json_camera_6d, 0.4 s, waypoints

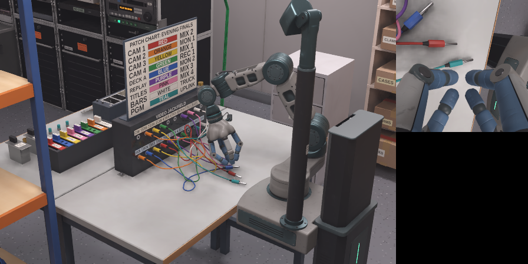R 122 103 2270, 34 91 22, 22 15 -96, 22, tips 0 -21 157, 20 0 157, 0 20 157, -20 0 157. Base. Camera 2016, 0 -90 -43
{"arm": {"position": [0.122, 0.103, 2.270], "rotation": [0.913, -0.379, 0.148, 0.218, 0.147, -0.965], "gripper": 0.022, "thumb": [0.000, -0.021, 0.157], "index": [0.020, 0.000, 0.157], "middle": [0.000, 0.020, 0.157], "ring": [-0.020, 0.000, 0.157]}, "base": [0.000, 0.000, 0.000]}

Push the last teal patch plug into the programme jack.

{"arm": {"position": [0.141, 0.166, 2.291], "rotation": [0.832, -0.529, 0.168, 0.200, 0.005, -0.980], "gripper": 0.022, "thumb": [0.000, -0.021, 0.158], "index": [0.021, 0.000, 0.157], "middle": [0.000, 0.020, 0.158], "ring": [-0.020, 0.000, 0.157]}, "base": [0.000, 0.000, 0.000]}
